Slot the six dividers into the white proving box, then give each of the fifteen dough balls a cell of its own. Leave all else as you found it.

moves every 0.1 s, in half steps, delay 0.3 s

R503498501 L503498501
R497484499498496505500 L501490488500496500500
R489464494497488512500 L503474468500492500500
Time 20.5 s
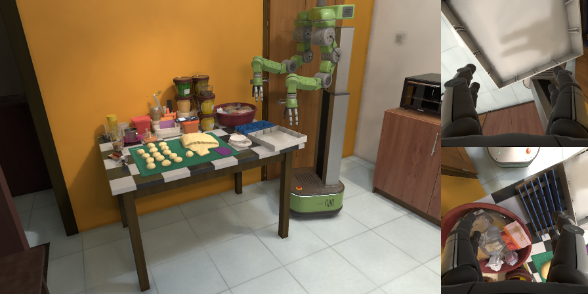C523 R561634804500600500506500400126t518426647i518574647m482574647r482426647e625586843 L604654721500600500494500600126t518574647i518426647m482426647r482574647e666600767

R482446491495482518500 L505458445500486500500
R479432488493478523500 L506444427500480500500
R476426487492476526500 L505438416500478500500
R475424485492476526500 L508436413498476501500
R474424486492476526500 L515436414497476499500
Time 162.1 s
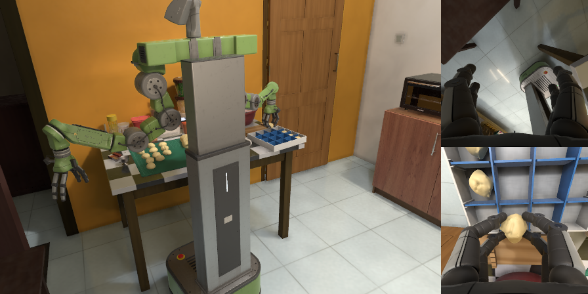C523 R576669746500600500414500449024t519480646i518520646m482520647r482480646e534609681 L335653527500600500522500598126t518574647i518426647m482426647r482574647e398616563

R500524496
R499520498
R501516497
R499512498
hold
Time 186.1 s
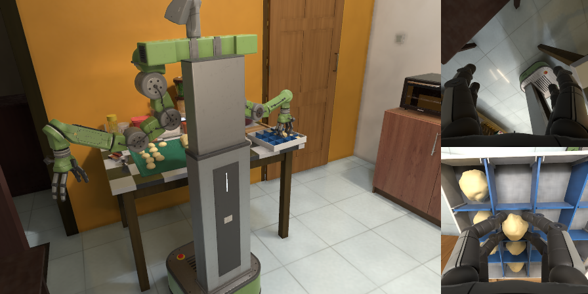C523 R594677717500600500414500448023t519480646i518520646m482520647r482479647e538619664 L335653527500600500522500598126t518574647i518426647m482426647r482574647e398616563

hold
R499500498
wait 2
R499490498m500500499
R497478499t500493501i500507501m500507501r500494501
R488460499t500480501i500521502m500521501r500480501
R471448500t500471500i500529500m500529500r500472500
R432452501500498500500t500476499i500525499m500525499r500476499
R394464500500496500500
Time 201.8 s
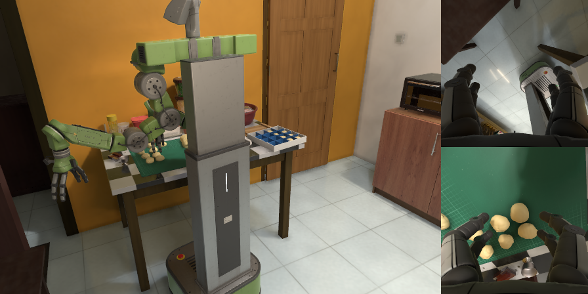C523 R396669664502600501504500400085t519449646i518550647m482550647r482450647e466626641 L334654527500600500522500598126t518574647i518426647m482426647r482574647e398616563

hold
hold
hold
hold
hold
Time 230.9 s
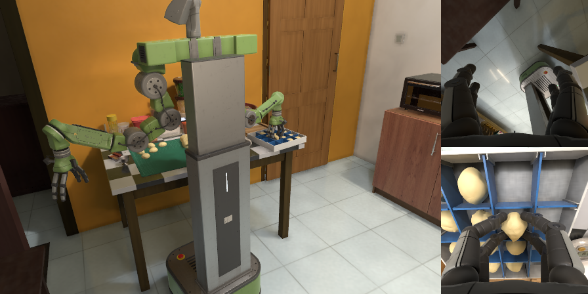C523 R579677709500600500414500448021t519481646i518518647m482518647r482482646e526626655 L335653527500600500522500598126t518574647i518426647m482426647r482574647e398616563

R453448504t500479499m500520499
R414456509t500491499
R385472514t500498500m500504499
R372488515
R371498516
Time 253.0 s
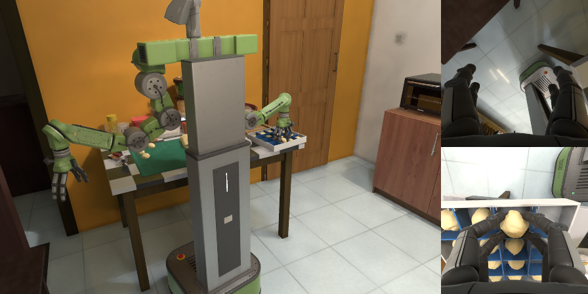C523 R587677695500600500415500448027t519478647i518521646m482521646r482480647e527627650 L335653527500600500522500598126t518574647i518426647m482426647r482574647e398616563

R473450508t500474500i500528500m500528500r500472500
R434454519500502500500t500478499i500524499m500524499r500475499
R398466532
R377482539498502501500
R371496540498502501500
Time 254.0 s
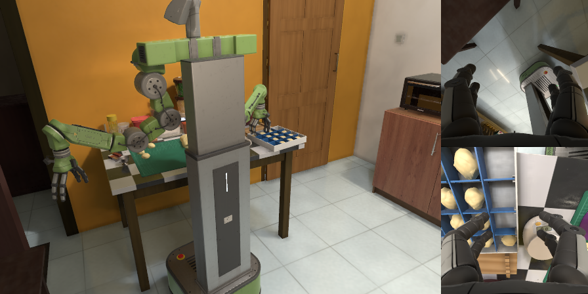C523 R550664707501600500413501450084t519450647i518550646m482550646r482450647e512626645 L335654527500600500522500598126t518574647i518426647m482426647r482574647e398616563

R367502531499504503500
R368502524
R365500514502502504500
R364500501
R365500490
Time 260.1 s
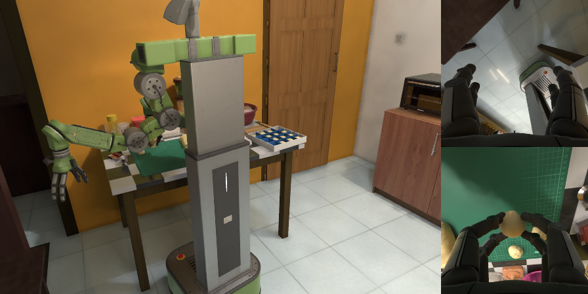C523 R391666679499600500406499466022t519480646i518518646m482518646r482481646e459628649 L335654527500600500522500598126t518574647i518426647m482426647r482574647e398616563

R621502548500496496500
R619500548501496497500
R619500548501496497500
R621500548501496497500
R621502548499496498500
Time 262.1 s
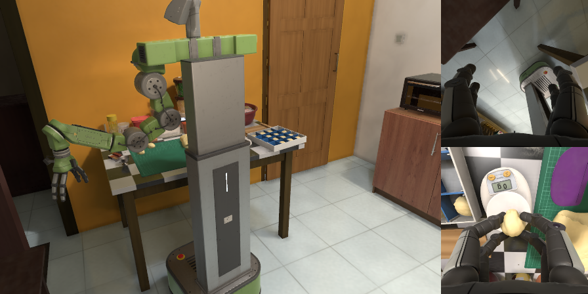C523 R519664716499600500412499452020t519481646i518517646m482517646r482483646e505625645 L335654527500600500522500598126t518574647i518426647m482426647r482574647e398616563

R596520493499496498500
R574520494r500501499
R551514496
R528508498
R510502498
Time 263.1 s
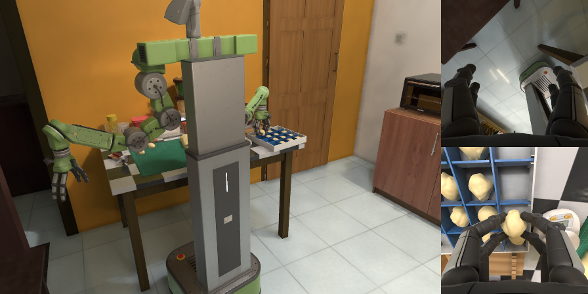C523 R556669714499600500414499449020t519481646i518518647m482517646r482482646e516624652 L335653527500600500522500598126t518574647i518426647m482426647r482574647e398616563

R499500498
hold
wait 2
R501512502
R502524504
R499528503
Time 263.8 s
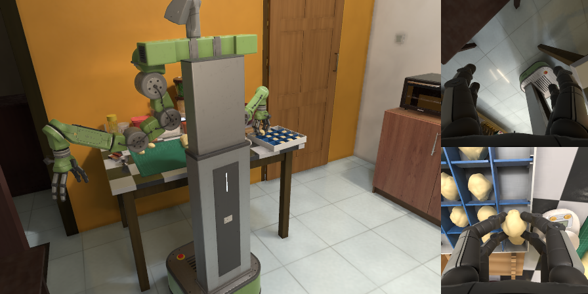C523 R556669714500600500414500449020t519481646i518518647m482517646r482482646e516625652 L335653527500600500522500598126t518574647i518426647m482426647r482574647e398616563

R500526500
R500522500
R502516499
R500508500
hold
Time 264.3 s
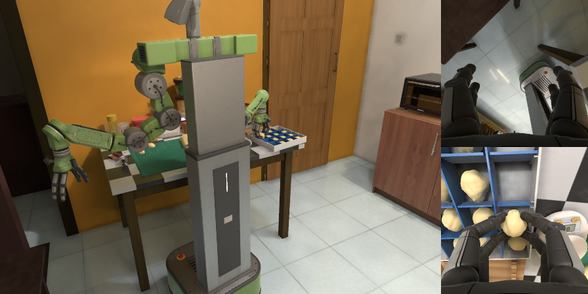C523 R556676715500600500414499449020t519481646i518518647m482517646r482482646e515627652 L335653527500600500522500598126t518574647i518426647m482426647r482574647e398616563

hold
hold
hold
R502490499t500498500i500502500m500503500r500497500
R499478498t500486502i500514502m500515502r500485502
R488460499500498500500t500473501i500528501m500528501r500472501
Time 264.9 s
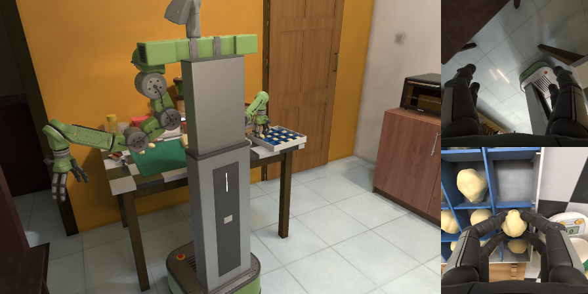C523 R556677715500600500414500449020t519481646i518518647m482517646r482482646e515628651 L335653527500600500522500598126t518574647i518426647m482426647r482574647e398616563

R471448500500496500500t500471500i500530500m500530500r500471500
R433452502500492500500r500479499
R394464505500486500500
R371480507500484500500
R365494508498484501500
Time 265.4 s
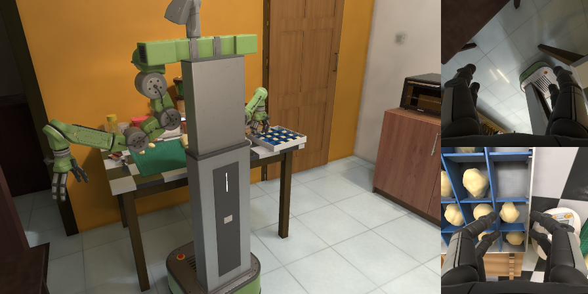C523 R553669715500600500415500447065t519458648i518539648m482539648r482460648e514625651 L335653527500600500522500598126t518574647i518426647m482426647r482574647e398616563

R364500506499484503500
R364502506499484503500
R363502504499484503500
R365502503499484503500
R363502499499486503500
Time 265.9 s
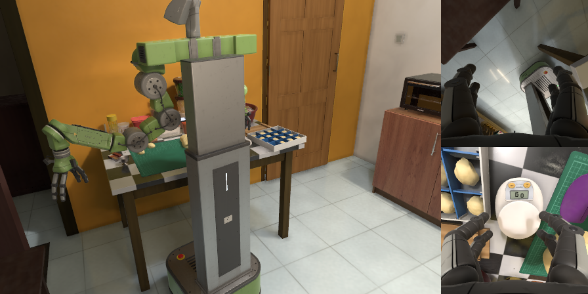C523 R520664716501600500423501436085t519449647i518550647m482550647r482450647e505625645 L335654527500600500522500598126t518574647i518426647m482426647r482574647e398616563

R365500499501486502500
R361500496502484504500
R361500496500484504500
R364502497499484503500
R364500497499484503500
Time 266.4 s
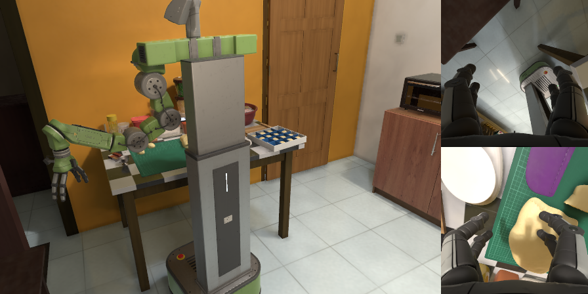C523 R484665717501600500433501426085t519449647i518550647m482550647r482450647e498626645 L335654527500600500522500598126t518574647i518426647m482426647r482574647e398616563

R364498497499484503500
R363496495501484502500
R363494495501484502500
R364494497499484503500
R364492497500484504500
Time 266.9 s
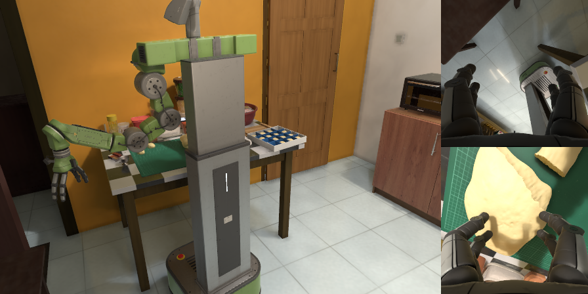C523 R447665716501600500444500417085t519449647i518550647m482550647r482450647e486626654 L335654527500600500522500598126t518574647i518426647m482426647r482574647e398616563

R364492497502486504500
R363492495502486504500
R366490496502484504500
R373490497502484504500
R388492497501486502500
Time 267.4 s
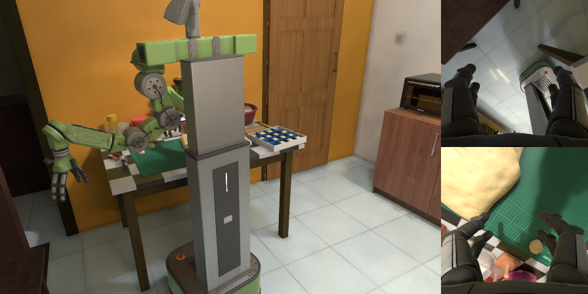C523 R410663714501600499457500410085t519449647i518550647m482550647r482450647e465619664 L335654527500600500522500598126t518574647i518426647m482426647r482574647e398616563

R413494498499490503500
R439494497500494504500
R471496498
R491496500
hold
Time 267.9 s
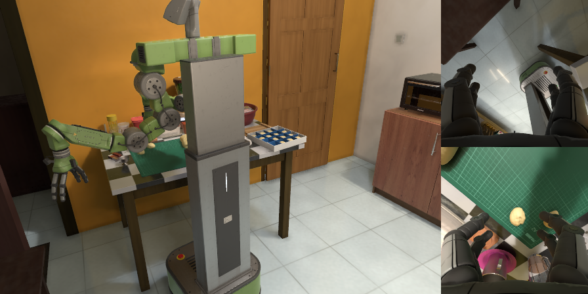C523 R379662713502600499469500405085t519449647i518550647m482550647r482450647e442601671 L334654527500600500522500598126t518574647i518426647m482426647r482574647e398616563

hold
Re501490497
hold
R504504498 L502504499
R504516498e500512500 L502516499e500518500
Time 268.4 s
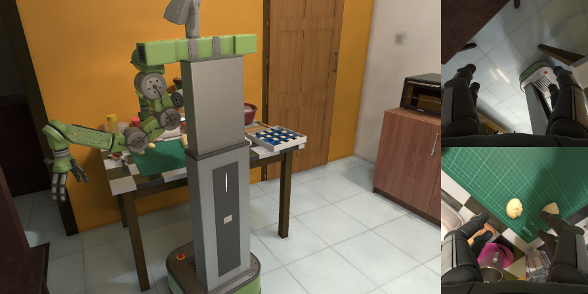C523 R375662713500600500470500405085t519449647i518550647m482550647r482450647e439598671 L335654527500600500522500598126t518574647i518426647m482426647r482574647e398616563

R504532500e498524501 L504532500e500532500
R504542500e498532501 L504542500e500542500
R502538499e498532501 L502538499e500538500
R502532499e498532501 L502532499e497534499
R502518499e500530500 L502518499e497526499
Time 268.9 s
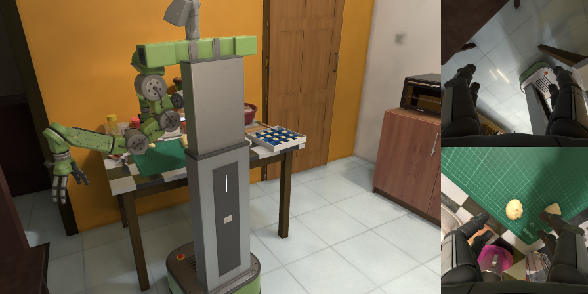C523 R375666713500600500470500405085t519449647i518550647m482550647r482450647e439600671 L335658527500600500522500598126t518574647i518426647m482426647r482574647e398620563

hold
hold
hold
hold
hold
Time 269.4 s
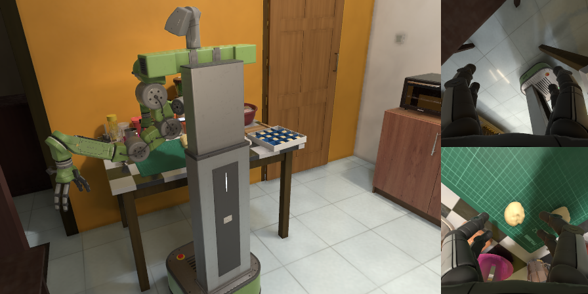C523 R375673713500600500470500405085t519449647i518550647m482550647r482450647e439608671 L335665527500600500522500598126t518574647i518426647m482426647r482574647e398627563

R505516497t499508500i500496500m500495500r500505500
R507532497t499514500i500490500m500489500r500511500
R508540498i500489500m500489500r500511500
R506538499i500489500m500489500r500512500
R505530497503500501500t500506500i500488500m500488500r500512500
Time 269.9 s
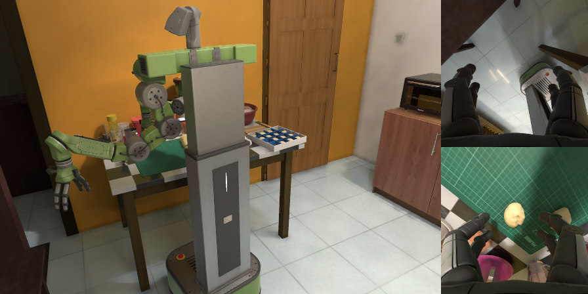C523 R375675713500600499470500405080t518453647i518549647m482548647r482452647e440608671 L335665527500600500522500598126t518574647i518426647m482426647r482574647e398627563

R504520498t500510500i500488500m500488500r500512500
R504510498t500512500i500488500m500488500r500512500
R502502499t500513500i500487500m500488500r500512500
Rt500503499i500495499m500495499r500505499
Rt500504499i500492498m500493498r500507498
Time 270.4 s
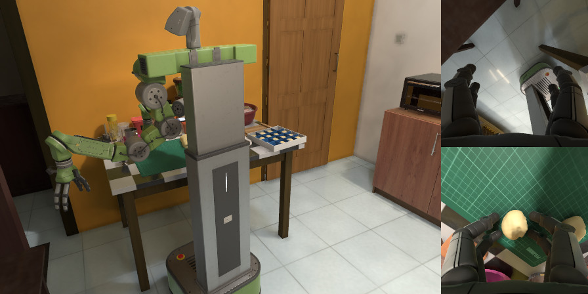C523 R376683713500600500470500405047t518469647i518532647m482531647r482469647e440610671 L335665527500600500522500598126t518574647i518426647m482426647r482574647e398627563

Rt500504499i500492498m500493498r500507498
Ri500493499
hold
Rr500505499
Rt500503499i500496499m500496499
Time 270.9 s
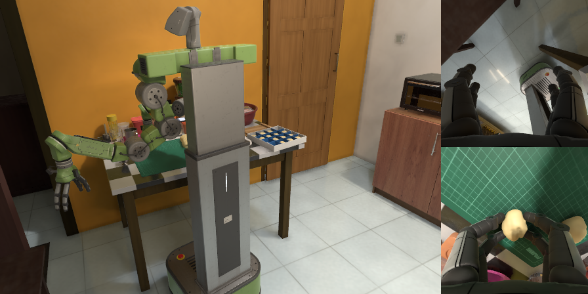C523 R375684713500600500470500405028t518478646i518522646m482522646r482478646e440610671 L335665527500600500522500598126t518574647i518426647m482426647r482574647e398627563

R504496500
R504480500
R504462500
R513446499
R529440500500502500500
R560438501500508500500
R591444502497512499500m500496499
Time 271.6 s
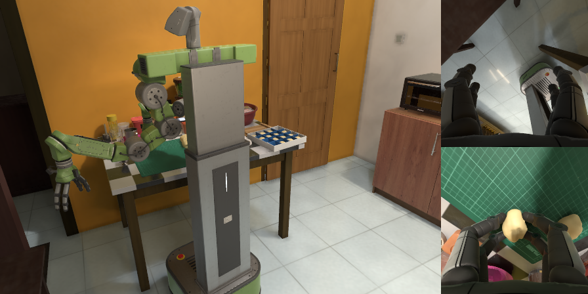C523 R376680713500600501470501405024t518480646i518520646m482520646r482480646e441611670 L334665527500600500522500598126t518574647i518426647m482426647r482574647e398627563

R614460503497512499500
R623474503499512498500
R629488502499514498500r500504499
R630496504499514498500
R630500504498514496500
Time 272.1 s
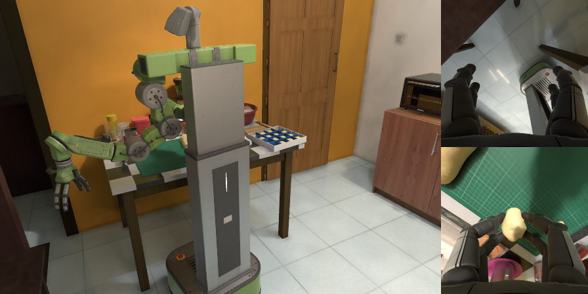C523 R393666714499600501463500407024t518480646i518519646m482519646r482480646e454621667 L335665527500600500522500598126t518574647i518426647m482426647r482574647e398627563

R630502506498514496500
R632502505498514496500
R632502505499514498500
R632500505499514498500
R631500503499514498500
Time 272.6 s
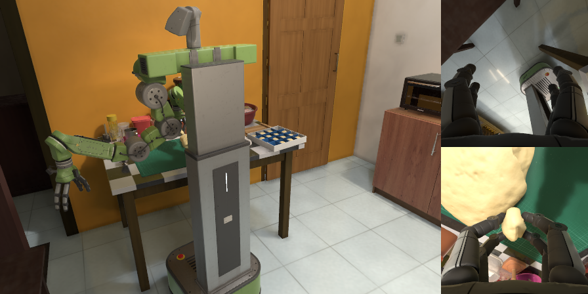C523 R427664715499600501452500413023t518480646i518519646m482519646r482481646e476628660 L335665527500600500522500598126t518574647i518426647m482426647r482574647e398627563

R631502503498514496500
R631502503498514496500
R632500505499514498500i500497500
R631502503499512498500
R633502502499512498500t500502500
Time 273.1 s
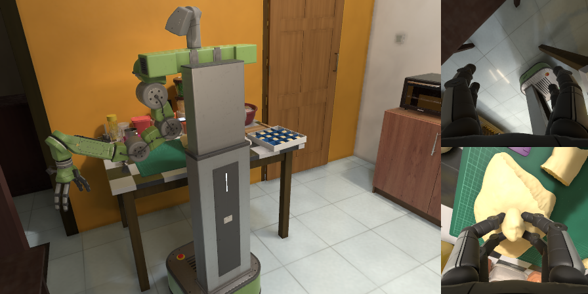C523 R461664716499600501441500419023t518480646i518519646m482518645r482482646e492629650 L335665527500600500522500598126t518574647i518426647m482426647r482574647e398627563

R633502502499514498500i500497499
R632500499501514497500m500497500
R631502492500514496500t500502500i500497499r500504500
R629502484498514496500
R630502475499514498500r500503500
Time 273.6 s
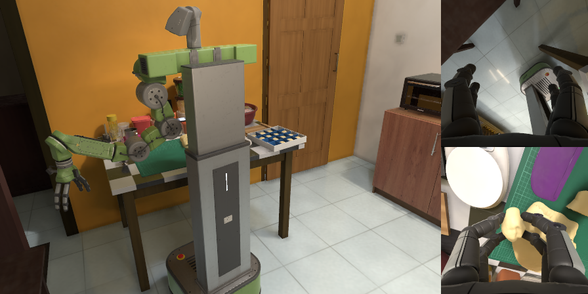C523 R496664717498600500431499427022t518481646i518518646m482518645r482482646e501628645 L335665527500600500522500598126t518574647i518426647m482426647r482574647e398627563

R626500468499514498500i500498500
R626500462499514498500m500498500r500502500
R624506458499514498500i500499500r500501500
R621512457499514498500m500499500
R607518459499512498500
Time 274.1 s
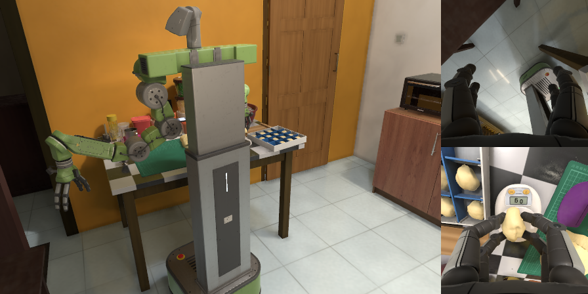C523 R529664712499600500423500437021t518481646i518518646m482518646r482482646e506627644 L335665527500600500522500598126t518574647i518426647m482426647r482574647e398627563

R592522466499510498500
R571520474498508496500
R551514481
R526508490501502497500t500501500i500499500
hold
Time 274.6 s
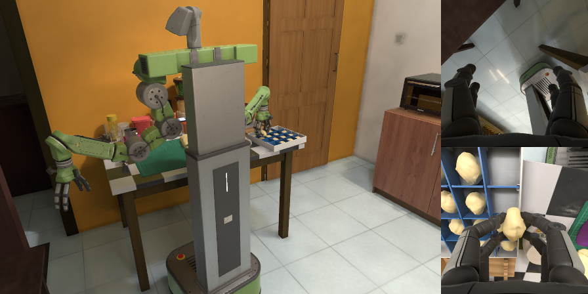C523 R558667702499600500416499446021t518481646i518518646m482518647r482482647e513627645 L335665527500600500522500598126t518574647i518426647m482426647r482574647e398627563

hold
hold
R500512500
R499524503
R499528503
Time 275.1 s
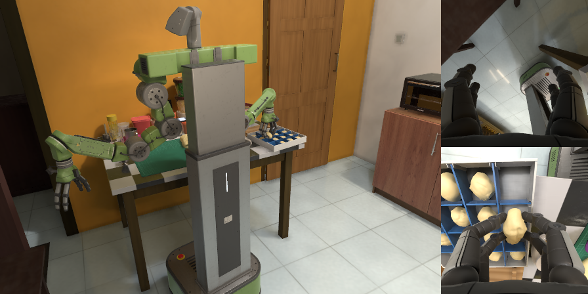C523 R565669700500600501415500448021t518481647i518519647m482518647r482482647e515628645 L335665527500600500522500598126t518574647i518426647m482426647r482574647e398627563

R499524503
R500522500
R500518500
hold
R500502500
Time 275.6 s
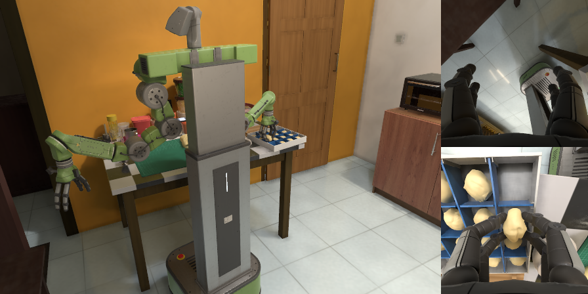C523 R565675700500600500415500448021t518481647i518519647m482518647r482482647e515631645 L335665527500600500522500598126t518574647i518426647m482426647r482574647e398627563

hold
hold
R500492500m500499500r500501500
R500478500t500493501i500507501m500507501r500493501
R490460502500498500500t500479501i500521501m500521501r500479501
R475448507500492500500t500470500i500530500m500530500r500470500
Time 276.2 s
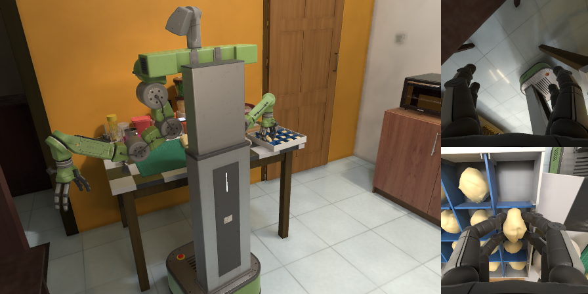C523 R565677700500600500415500448021t518481647i518518647m482518647r482482647e515633645 L335665527500600500522500598126t518574647i518426647m482426647r482574647e398627563

R438452522500482500500t500475499i500526499m500527499r500474499
R401464535498472501500
R382480541498466501500r500493499e466478489 Le500502500
R375494545501464502500e469488490
R373500544501466502500m500501500
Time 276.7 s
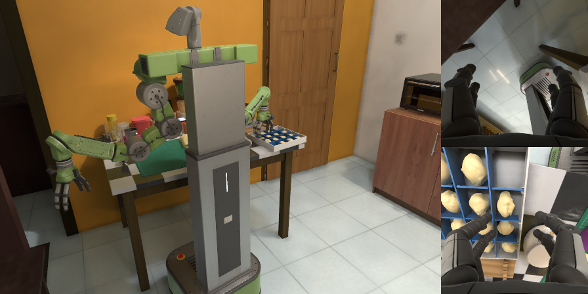C523 R555666704501600501420501440078t518452647i518546647m482546647r482454647e513628645 L335665527500600500522500598126t518574647i518426647m482426647r482574647e398627563

R373502539499466503500
R371502531501464502500
R370502523501464502500
R366500511501466502500 L502500499
R367500502501466502500
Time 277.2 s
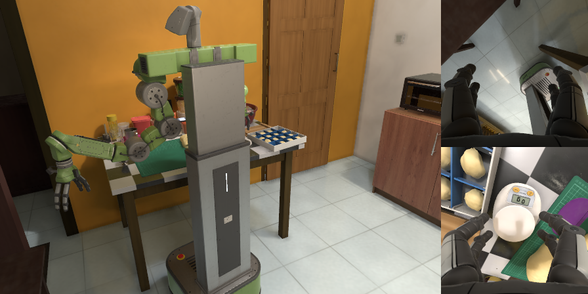C523 R521665714501600500443500418084t518449647i518550646m482551647r482450647e505625643 L335665527500600500522500598126t518574647i518426647m482426647r482574647e398628563

R366500491500466504500
R369500484500466504500
R370500476499466503500
R368500473501464502500
R368500473501464502500
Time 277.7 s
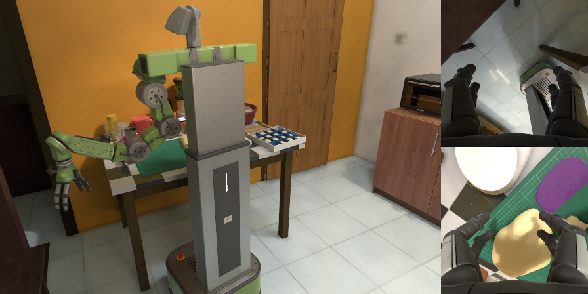C523 R485665715501600500472500404084t518449647i518550646m482551647r482450647e500626643 L335665527500600500522500598126t518574647i518426647m482426647r482574647e398628563

R370502472499466503500
R370500472499466503500
R368500473499464503500
R368500473499464503500
R370498472499466503500
